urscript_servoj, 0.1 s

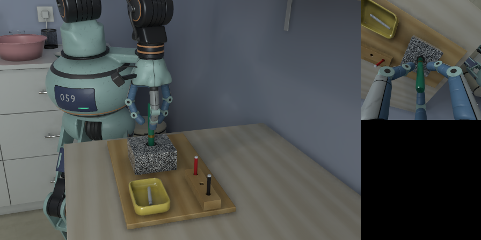R joints -42 35 98 -8 42 -158, 372 352 124, 0 0 -100, -90 -43 0, 30, tips 0 -23 147, 20 11 146, -20 12 147. Torso joints 280. Base. Camera 1126 563 446, -91 -17 -38, -19 98 2
servoj([-0.7370, 0.6045, 1.7063, -0.1339, 0.7383, -2.7574])
rq_move(201)
set_thumb([0.000, -0.023, 0.147])
set_index([0.020, 0.011, 0.146])
set_middle([-0.020, 0.012, 0.147])
set_torso([0.280])
set_base([0.000, 0.000, 0.0000])

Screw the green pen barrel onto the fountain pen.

servoj([-0.7386, 0.5864, 1.7045, -0.1312, 0.7580, -2.7577])
set_middle([-0.020, 0.011, 0.147])
set_base([0.000, 0.000, -0.0002])
